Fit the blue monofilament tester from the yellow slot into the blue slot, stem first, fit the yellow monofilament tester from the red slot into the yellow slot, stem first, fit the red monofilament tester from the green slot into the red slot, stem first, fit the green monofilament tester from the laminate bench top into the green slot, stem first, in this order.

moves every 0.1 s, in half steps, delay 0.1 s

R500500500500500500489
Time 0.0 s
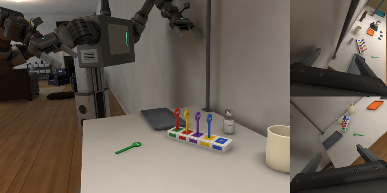C513 R429511458582556495479523405110e337508498 L559493527542565437418498443110e531406618

R509502499502500501500e497486497
R524504494505500504462e499472482
R545508490507502509500e504454458
R567514484512502513460e514434432
R584518478516502515469
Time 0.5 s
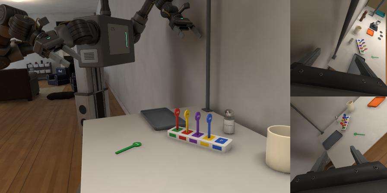C513 R436512457580560497477526406065e337502493 L559493527542565437418498443110e531406618

R594522475515504517500
R598524475513506520500
R598524475510508523500
R596526476507510526500
R597526474502512527500
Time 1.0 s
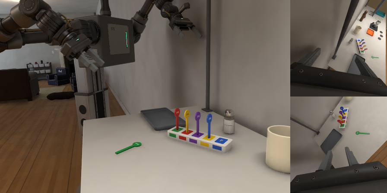C513 R461518450567574502467532411041e354486464 L559493527542565437418498443110e531406618

R595528473498512527500
R594530471495512528500
R592530470489514528500
R594532469485514526500e661472453
R594532471480512524500e655464469
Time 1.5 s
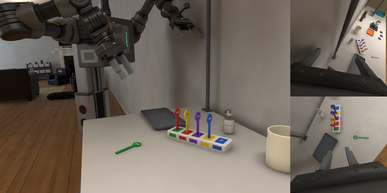C513 R486526443546588493451518415041e392476441 L559493527542565437418498443110e531406618

R594528469474512522500e657454485
R591530467470512520500e651448500
R593530466465510516500e651446515
R594530464463508511500e646450528
R594528464460506508500e641458540
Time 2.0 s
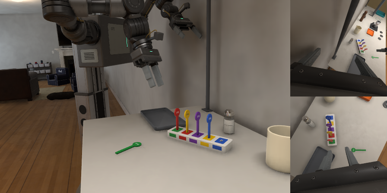C513 R512536435528590467442488419041e433465439 L559493527542565437418498443110e531406618

R594530464455502504500e633484545
R597532463453500498500e623512547
R591532466457498496500e603532544
R583528471459496494500e586548539
R565522477465496495500
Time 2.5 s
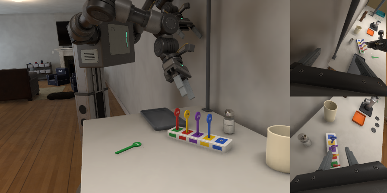C513 R536544426526572435441459430041e467463450 L559493527542565437418498443110e531406618

R545516486476496495500
R525506493486498497500
R508500497
R501498498
hold
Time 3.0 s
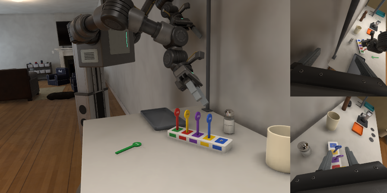C513 R545547423529560426441450436041e477471456 L559493527542565437418498443110e531406618

hold
R500498500503500497500
R499496497507500492500
R494492493515500484500
R490490492525500476500
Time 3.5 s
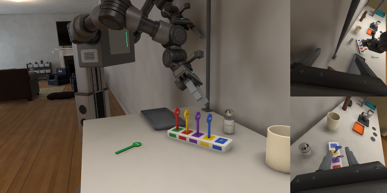C513 R545547423532562428440455434041e475470455 L559493527542565437418498443110e531406618

R489490489533500470500
R488490487538500465500
R488490487538498464500
R487492488539498462500
R489498489539498462500
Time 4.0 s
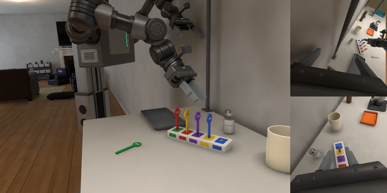C513 R542544420551570449432496427041e453470443 L559493527542565437418498443110e531406618

R489502489539500462500
R488506487541500463500e422530484
R488510487538498464500
R488514487536498465500
R489516489532500468500
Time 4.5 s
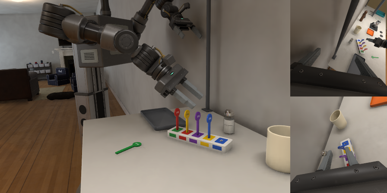C513 R539546416573563474439544434041e431478437 L559493527542565437418498443110e531406618

R490514492525500476500
R493512495517498483500
R497506497510500491500
R500502500504500495500
hold
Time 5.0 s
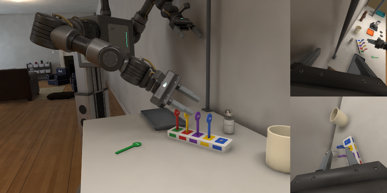C513 R537549415583553484448564444041e423485437 L559493527542565437418498443110e531406618

hold
hold
R507506499
R516512498
R525518497
R528522494
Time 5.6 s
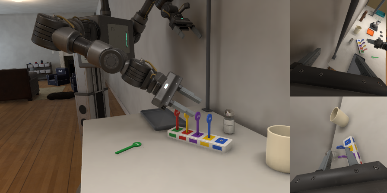C513 R539550414583553485449565443041e425486437 L559493527542565437418498443110e531406618

R529524497
R527522496
R525518497
R520514497
R514512497
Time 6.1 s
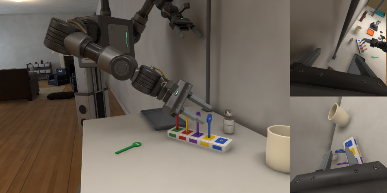C513 R547556413583553485449565443041e434490438 L559493527542565437418498443110e531406618

R510508497
R504504500
R502500501
hold
R500498500500500500495
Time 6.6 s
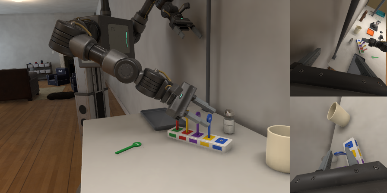C513 R549558413583553485449565443041e437492439 L559493527542565437418498443110e531406618

hold
hold
R500500500500500500495
hold
R502500501500500500495
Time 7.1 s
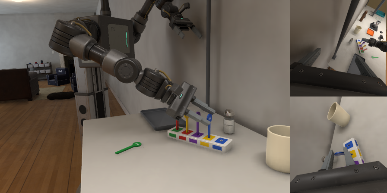C513 R549558413583553485449565444031e437492439 L559493527542565437418498443110e531406618

hold
R499500502500500500495
hold
R500500500500500500495
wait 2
R500486500
R500474500
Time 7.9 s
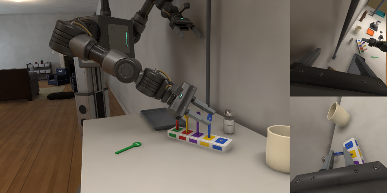C513 R549558413583553485449565444029e437492439 L559493527542565437418498443110e531406618

R500464500
R503460499e497476497
R520468482e521478502
R537482467
R536504469
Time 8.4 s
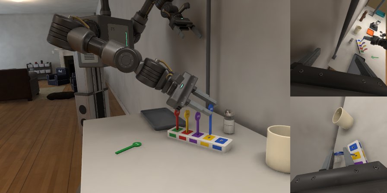C513 R551549411583553485449565444029e438487438 L559493527542565437418498443110e531406618

R527518476
R512514487
hold
hold
R499498502
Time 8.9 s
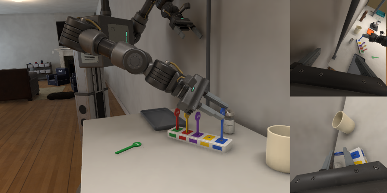C513 R556552406583553485448565444029e445489440 L559493527542565437418498443110e531406618

hold
hold
R502500501
hold
hold
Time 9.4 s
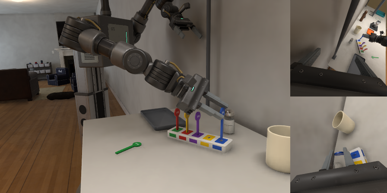C513 R557551406583553485449565444029e445489440 L559493527542565437418498443110e531406618

R500500500
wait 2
R500502500
R499506502
R499506502
R500506500
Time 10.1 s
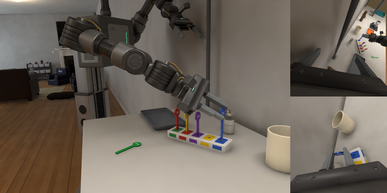C513 R557552406583553485449565444029e446489440 L559493527542565437418498443110e531406618

R500506500
R500506500
R499506502
R499506502
R500506500
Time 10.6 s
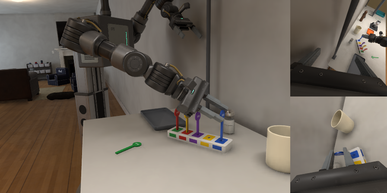C513 R556554406583553485448564444029e446490441 L559493527542565437418498443110e531406618

R500506500
R502508501
R502508501
R500510500
R500510500
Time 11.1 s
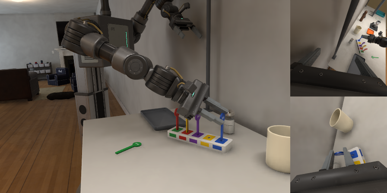C513 R557556406583553485448564443029e447492441 L559493527542565437418498443110e531406618

R500510500
R498508499
R498506499
R499504502
hold
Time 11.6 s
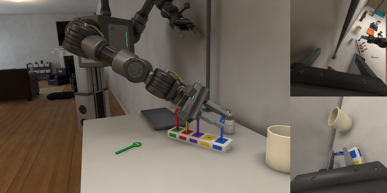C513 R557558406584553485449565444029e447493441 L559493527542565437418498443110e531406618

hold
R500504500
R500500500500500500500
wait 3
R500502500500500500512
hold
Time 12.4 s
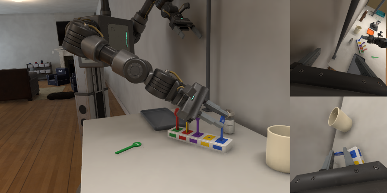C513 R557558406584553484449565443029e447493441 L559493527542565437418498443110e531406618

R500504500499500502500
hold
hold
R499498502
R495496502
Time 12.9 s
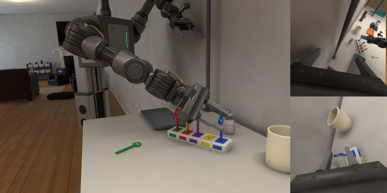C513 R557559406583553484448564443041e447494441 L559493527542565437418498443110e531406618

R488490504
R474480505
R458466509
R442464520
R434472540
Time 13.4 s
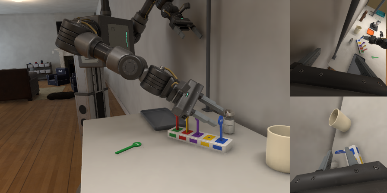C513 R551555407583553484448564443041e440490439 L559493527542565437418498443110e531406618

R430488556
R430494562
R434498562
R443498557
R454498546e452488502
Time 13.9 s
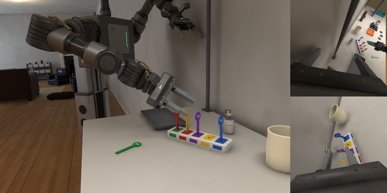C513 R533551420583553484448564443041e418486437 L559493527542565437418498443110e531406618

R468500532e469494503
R481500520e484500502
hold
hold
hold
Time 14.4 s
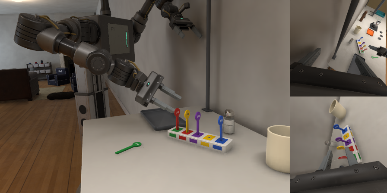C513 R525550428583553484448564443041e410485437 L559493527542565437418498443110e531406618

hold
hold
hold
R497498501
hold
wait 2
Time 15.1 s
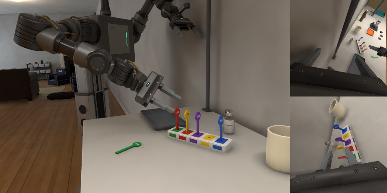C513 R525550428583553484448564443041e410485437 L559493527542565437418498443110e531406618

R509508499
R519516497500498500500
R527520496
R530522495
R527522496
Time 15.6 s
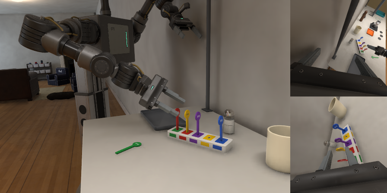C513 R529554427583553485449564443041e414486437 L559493527542565437418498443110e531406618

R523518496
R519512497
R513510499
hold
hold
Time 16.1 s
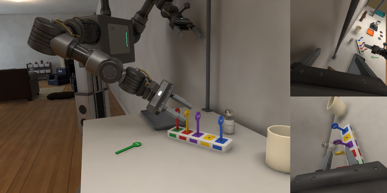C513 R534558426583553485449564443041e421489437 L559493527542565437418498443110e531406618

R500498500500500500495
hold
hold
R500500500500500500495
hold
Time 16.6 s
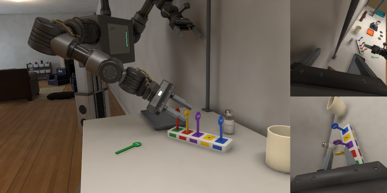C513 R534558426583553485449564443031e421489437 L559493527542565437418498443110e531406618

R500500500500500500495
hold
R500500500500500500495
hold
R499500502500500500495
hold
R500500500
hold
